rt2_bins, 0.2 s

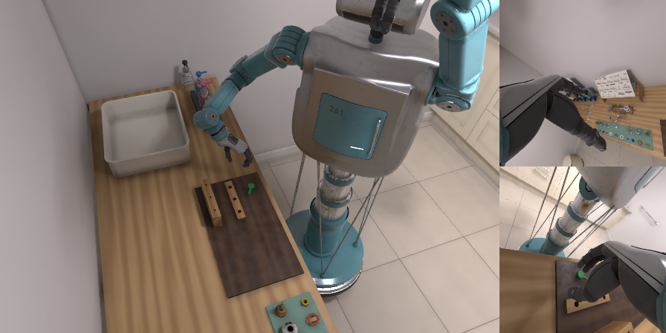R 203 -350 110, -1 -1 -100, -17 99 -1, 44, tips 15 17 124, 24 76 125, 6 76 125. L 415 60 867, 19 0 -98, -98 0 -19, 96, tips 15 12 123, 21 -106 124, 4 -106 125. Base. Camera 1007 134 1133, -59 -31 -75, -47 88 0

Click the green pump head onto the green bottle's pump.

0 140 164 113 129 128 158 138 128 128 128 128 128 128 128 128 128 128 128 128 128 128 128 0 128 128 128 128 128 128 128 128 128 128 128 128
